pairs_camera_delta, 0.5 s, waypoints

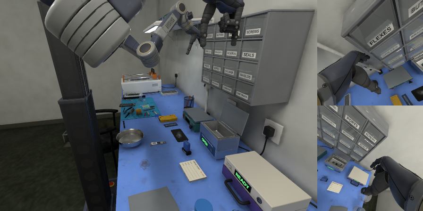R 169 -180 445, 2 93 37, 99 -8 14, 51, tips 15 2 124, 15 92 125, 6 43 74, -10 40 66, -21 39 60. L 220 -302 895, 3 93 37, -98 10 -17, 96, tips 15 12 123, 21 -106 124, 4 -106 125, -13 -107 122, -28 -104 102. Camera 1259, -3 -93 -37

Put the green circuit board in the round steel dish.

R: position x=+23 y=+79 z=+82 rotation rx=+0.9 ry=+7.9 rz=+3.4 grip=-33 thumb thumb_x=+0 thumb_y=+22 thumb_z=+0 index index_x=+0 index_y=-25 index_z=+0 middle middle_x=+0 middle_y=+0 middle_z=+0 ring ring_x=+0 ring_y=+0 ring_z=+0 little little_x=+0 little_y=+0 little_z=+0 | L: position x=+0 y=+0 z=+0 rotation rx=-0.1 ry=+0.0 rz=-0.1
